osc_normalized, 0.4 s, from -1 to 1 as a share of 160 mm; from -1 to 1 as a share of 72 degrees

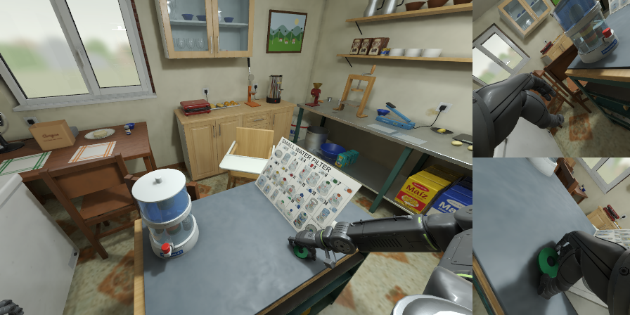R 361 -422 11, 0 0 -100, 92 38 0, 31, tips 13 9 91, 13 70 92, 5 36 62, -8 34 56, -18 32 50. L 457 352 158, 29 -13 -95, -87 39 -31, 36, tips 12 -15 104, 20 -63 105, 5 -64 106, -8 -34 56, -18 -33 50. Base. Head -26 32. Camera 132 -39 668, 76 -37 -53, -44 -90 0

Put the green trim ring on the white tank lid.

[0.000, 0.000, 0.000, 0.000, 0.002, 0.000, 0.65, -0.003, 0.039, -0.003, 0.004, -0.041, -0.011, 0.000, 0.000, -0.018, 0.000, 0.000, -0.019, 0.005, 0.000, -0.012, 0.000, 0.000, 0.000, 0.000, 0.000, 0.000, 0.10, 0.000, 0.000, 0.000, 0.000, 0.000, 0.000, 0.000, 0.000, 0.000, 0.000, 0.000, 0.000, 0.000, 0.000, 0.000, 0.000, 0.000, 0.000, 0.000, 0.000]
